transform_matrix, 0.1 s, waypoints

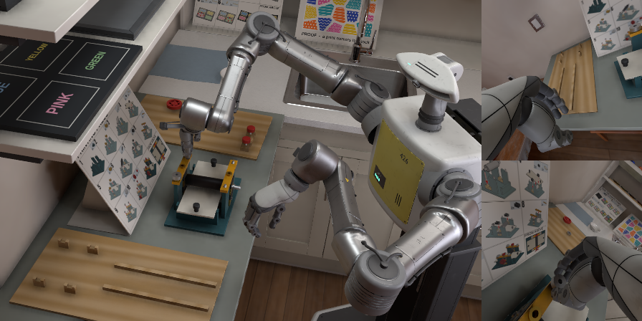R 620 -347 143, 0 0 -100, -23 -97 0, 19, tips 16 33 134, 26 69 135, 6 67 134, -11 46 60. L 526 59 183, 0 -1 -100, -100 2 0, 30, tips 15 -28 134, 25 -74 135, 7 -73 135, -11 -74 131. Base. Camera 1001 1096 1235, -29 -75 -60, -95 32 6
right matrix: 0.973 -0.232 0.003 0.620 -0.232 -0.973 0.000 -0.347 0.003 -0.001 -1.000 0.143; gripper: 0.019; thumb: 0.016 0.033 0.134; index: 0.026 0.069 0.135; middle: 0.006 0.067 0.134; ring: -0.011 0.046 0.060
left matrix: -0.025 -1.000 0.001 0.526 -1.000 0.025 -0.007 0.059 0.007 -0.001 -1.000 0.183; gripper: 0.030; thumb: 0.015 -0.028 0.134; index: 0.025 -0.074 0.135; middle: 0.007 -0.073 0.135; ring: -0.011 -0.074 0.131
base: 0.000 0.000 0.000

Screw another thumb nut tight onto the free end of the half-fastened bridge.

right matrix: 0.926 -0.376 -0.002 0.621 -0.376 -0.926 -0.001 -0.347 -0.001 0.001 -1.000 0.144; gripper: 0.003; thumb: 0.016 0.044 0.130; index: 0.025 0.065 0.133; middle: 0.006 0.065 0.133; ring: -0.011 0.046 0.061
left matrix: -0.025 -1.000 0.000 0.526 -1.000 0.025 -0.007 0.059 0.007 0.000 -1.000 0.183
